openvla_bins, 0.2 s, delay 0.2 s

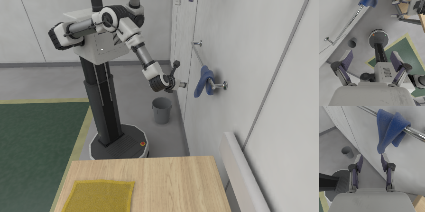R 114 -121 1006, 53 -9 84, 80 38 -46, 50. L 122 -498 935, -1 78 63, -67 46 -58, 96. Camera 1699, 0 -78 -63

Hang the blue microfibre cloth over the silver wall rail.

124 127 123 128 128 128 132 128 128 128 128 128 128 255
